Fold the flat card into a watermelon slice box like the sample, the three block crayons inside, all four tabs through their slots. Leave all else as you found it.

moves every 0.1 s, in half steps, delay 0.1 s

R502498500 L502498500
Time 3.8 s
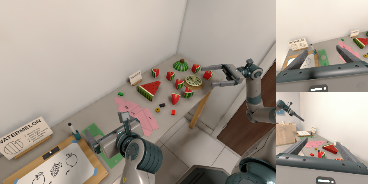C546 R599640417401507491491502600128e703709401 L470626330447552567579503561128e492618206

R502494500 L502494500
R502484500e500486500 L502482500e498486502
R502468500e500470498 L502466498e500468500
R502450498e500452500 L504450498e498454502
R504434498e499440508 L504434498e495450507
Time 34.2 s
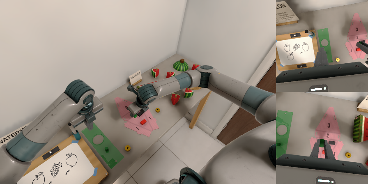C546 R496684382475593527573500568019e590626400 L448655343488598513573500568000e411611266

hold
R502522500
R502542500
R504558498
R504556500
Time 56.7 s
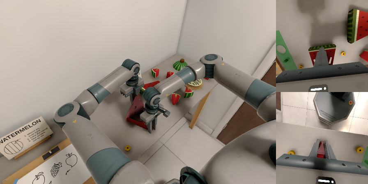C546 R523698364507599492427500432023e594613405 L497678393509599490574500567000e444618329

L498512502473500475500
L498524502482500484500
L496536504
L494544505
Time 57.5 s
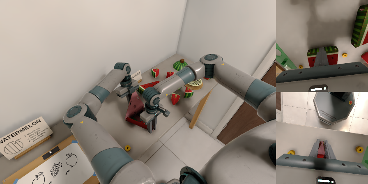C546 R523698364507599492427500432023e594613405 L496689395520596478574500567000e449624331

L505512493
L507504491
L507500491
R504498498498500498500 L507498493
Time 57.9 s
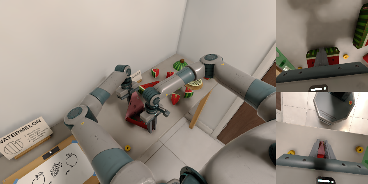C546 R523698364507599492427500432023e594613405 L496691394520596478574500567000e449626330

R504498498496500496500
R504496500493500493500
R502496500493502493500
R502498498493502495500
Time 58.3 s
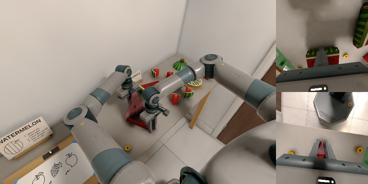C546 R524698364509599490427500432023e593613404 L497691394519596479574500567000e449626330

hold
R502500500498500498500
hold
hold
R500500500498500498510
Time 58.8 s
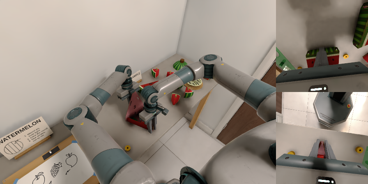C546 R524698364510599488427500432023e593614404 L497691394519596479574500567000e449626330

R500500500498500498507
hold
R502498498500500500500
R502498498502500502500 L500496500
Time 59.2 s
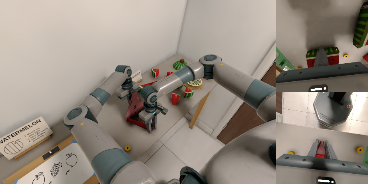C546 R523698364511599487427500432030e593614404 L497691394519596478574500567000e449626330

R502498498509500507500 L494488505
R502498500515500512500 L489478511
R502500502523500522500 L487464511504500504500
R500498502527500527500 L491452509507500505500
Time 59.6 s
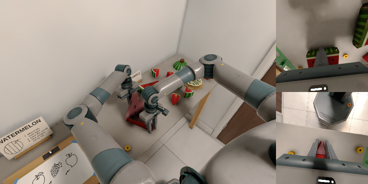C546 R524698364507599492427500432030e594613405 L496689395520596478574500567000e449624331

R500498500532500531500 L495440507509500509500
R498496498534500530500 L496434504511500511500e488460503
R500496498534500530500 L496434504511500511500e488458503
R498494500532500533500 L496442502509500509500e490464501
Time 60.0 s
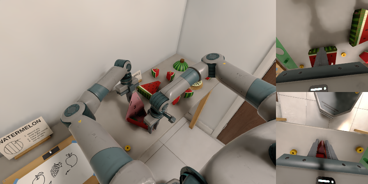C546 R523698365492599510427500432030e597613406 L494680396515597484574500567000e446618331

R500494500532500533500 L498460500507500505500e494476503
R500494500530500531500
R500494498527500525500
R500494498520500520500
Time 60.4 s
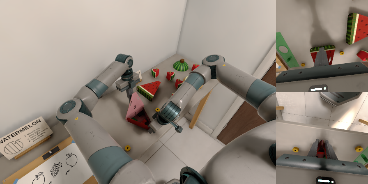C546 R523697365475593526427500432030e598617405 L494674396512598487574500567000e445615331

hold
hold
hold
hold
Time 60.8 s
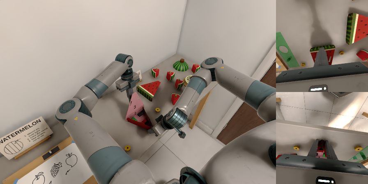C546 R523697365469589533427500432030e598618405 L494674396512598487574500567000e445615331

L504494496500500502500
L516480482505500506500
L532466466511500511500
L550460446516500514500
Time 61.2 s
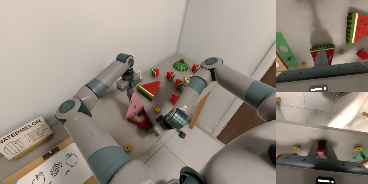C546 R523697365469589533427500432030e598618405 L496672395510599489574500567000e444614330

L565468430518500518500
L570494424520500518500
L570522424520500520500
L561548433520500518500
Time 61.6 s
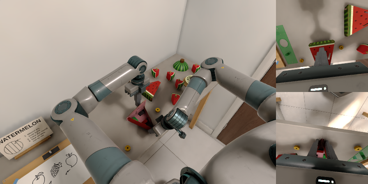C546 R523697364469589533427500432030e598618405 L506670384499600501574500568000e442614328

R502496498 L552562446518500516500
R514480484 L538568460516500514500
R529462469 L529564471513500513500
R538450458 L518552480511500511500
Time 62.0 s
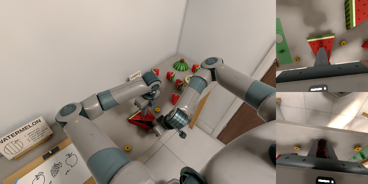C546 R525695363469589533427499432030e597618405 L512680377491599510574500568000e445621329

R541450457502500500500 L511538489
R531464468 L505526493505500506500
L504522496
L502520498504500504500
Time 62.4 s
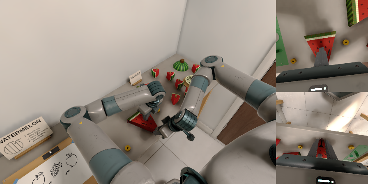C546 R530688357469589533427500432030e596616405 L514686375487598514574500568000e446624329

L502518498
R502498498 L502512498
hold
hold
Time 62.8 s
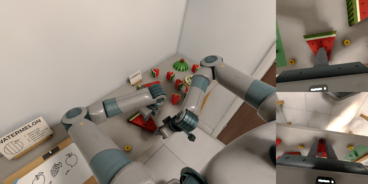C546 R530688357469589533427500432030e596616405 L514687375486598515574500568000e447625329

L502504498
L502488498500500502500
L500468500502500504500
L500448500504500504500e498450514
L498436500504500504500e494428517
L498436500504500504500e496428517
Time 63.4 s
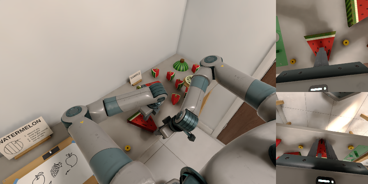C546 R530688357469589533427500432030e595616405 L514683375485597517574500568000e446619331

L498444500504500504500e497444512
L500460500
hold
L502490498500500502500
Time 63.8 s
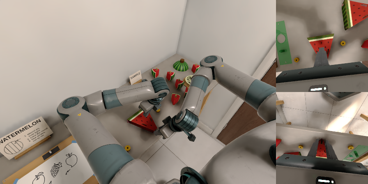C546 R530688357469589533427500432030e595616405 L513675376483597519574500568000e446612332

hold
hold
hold
R502478498498500498500 L476486485502500500540
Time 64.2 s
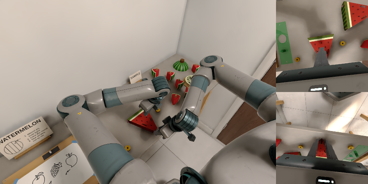C546 R530688357469589533427500432030e595616405 L513674375482597519574500568000e446612333

R502456498493500495500 L452474469502500502540
R502432498489500491500 L422460450504500504540e429452438
R500420496489500489500 L405452440504500504540e417432421
R502424496489500489500 L396448433502500504540e411432405
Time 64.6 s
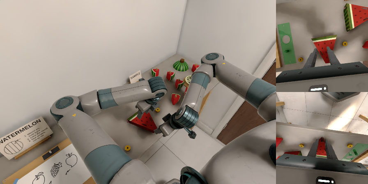C546 R530682357472591530427500432030e596608406 L505670371481596521574500568058e437606325

R502436496491500491500 L396446433502500504518e418444398
R502458498493500493500 L409452440
L426460450502498504500
L454474467
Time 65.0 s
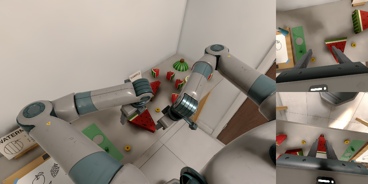C546 R530672357476594526427500432030e596600407 L489662361480595522574500567090e425598310

R502496500 L476486483
hold
hold
hold
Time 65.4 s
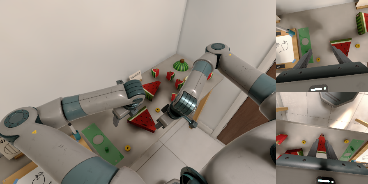C546 R530672357477594525427500432030e596600407 L485660358479595523573500568090e423597306

hold
hold
hold
hold
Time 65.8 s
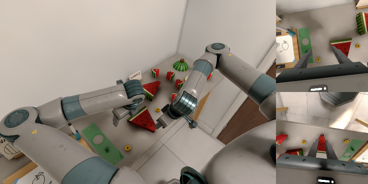C546 R530672357477594525427500432030e596600407 L485660358479595523573500568090e423597306

hold
hold
hold
hold
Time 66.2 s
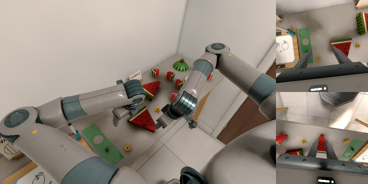C546 R530672357477594525427500432030e596600407 L485660358479595523573500568090e423597306

done
